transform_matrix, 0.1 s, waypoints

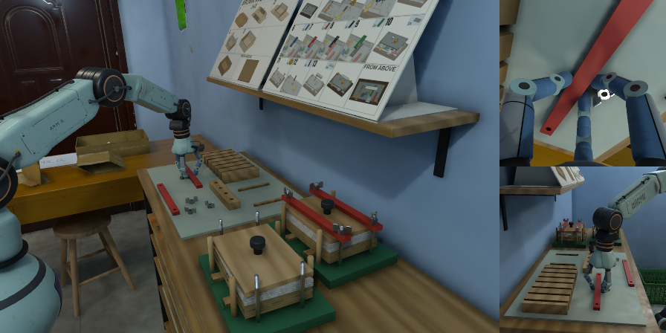R 618 234 23, 6 -3 -100, -94 33 -6, 23, tips 0 -23 146, 15 11 145, -14 10 145. Base. Camera -61 -865 513, 63 69 -35, 73 -68 -4
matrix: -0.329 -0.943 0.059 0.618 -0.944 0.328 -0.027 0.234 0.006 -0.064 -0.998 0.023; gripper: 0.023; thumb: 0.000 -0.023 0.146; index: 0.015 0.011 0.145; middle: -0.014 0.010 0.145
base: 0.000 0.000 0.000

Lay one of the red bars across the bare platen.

matrix: -0.328 -0.943 0.057 0.617 -0.945 0.327 -0.028 0.232 0.008 -0.064 -0.998 0.033; gripper: 0.009; thumb: 0.000 -0.016 0.143; index: 0.013 0.005 0.144; middle: -0.012 0.004 0.144
